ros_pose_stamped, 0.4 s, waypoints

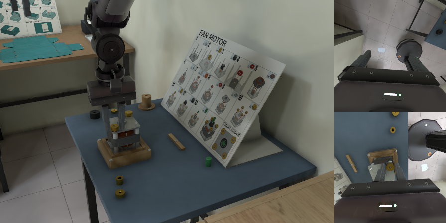R 379 -181 112, 0 0 -100, -94 33 0, 27. L 401 425 308, 0 0 -100, 0 -100 0, 110. Base. Camera -24 -851 546, 58 67 -46, 76 -66 0
right_pose: {position: {x: 0.3791, y: -0.1809, z: 0.1119}, orientation: {x: -0.579, y: 0.815, z: -0.002, w: 0.000}}
right_gripper: {position: 0.0269}
left_pose: {position: {x: 0.4013, y: 0.4246, z: 0.3085}, orientation: {x: 1.000, y: 0.000, z: -0.001, w: 0.001}}
left_gripper: {position: 0.1100}
base: {forward: 0.0000, left: 0.0000, turn_left: 0.000}

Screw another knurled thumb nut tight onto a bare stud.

right_pose: {position: {x: 0.3790, y: -0.1815, z: 0.1122}, orientation: {x: -0.861, y: 0.508, z: -0.002, w: 0.000}}
left_pose: {position: {x: 0.4012, y: 0.4246, z: 0.3090}, orientation: {x: 1.000, y: 0.000, z: 0.000, w: 0.002}}
